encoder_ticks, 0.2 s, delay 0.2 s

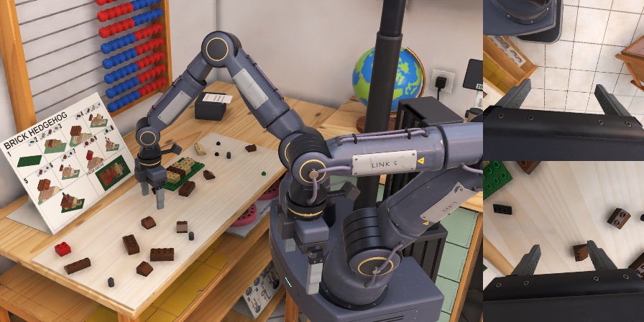R joints 31 36 4 96 -31 42 -28, 441 -418 71, 0 -1 -100, -38 93 -1, 79. L joints -14 -22 -5 121 -22 85 13, 241 270 337, 0 0 -100, 0 100 0, 110. Torso joints 534. Base. Camera 564 1016 1021, -23 -83 -50, -97 26 1
2402,2461,2092,3138,1695,2528,1726,79,1888,1798,1995,3426,1802,3013,2192,110,534,0,0,2048

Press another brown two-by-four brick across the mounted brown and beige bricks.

2219,2534,2059,3093,1709,2552,1976,79,1888,1798,1995,3426,1802,3013,2191,110,534,0,0,2048
